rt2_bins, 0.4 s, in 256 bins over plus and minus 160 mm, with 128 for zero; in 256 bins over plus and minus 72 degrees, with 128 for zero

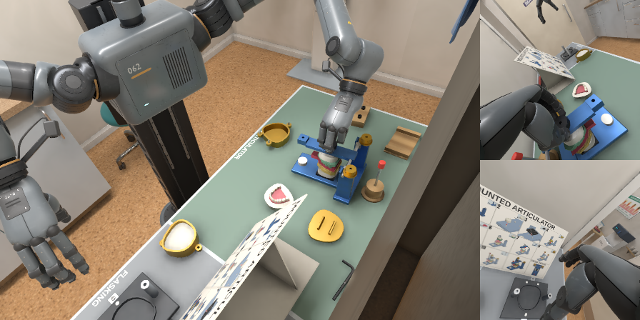R 468 -379 309, -1 0 -100, 98 -17 -1, 96, tips 17 -13 122, 29 106 123, 6 107 125, -18 107 121. L 532 232 141, 2 -4 -100, -28 96 -5, 22, tips 17 -27 123, 25 -65 124, 6 -66 124, -14 -42 57. Base. Camera 888 -260 766, -57 34 -75, 63 77 -14

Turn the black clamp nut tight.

0 128 128 128 128 128 128 0 128 128 128 128 128 128 128 128 128 128 128 128 128 128 130 128 128 145 238 128 125 126 128 129 127 128 129 127 128 128 128 128 128 128
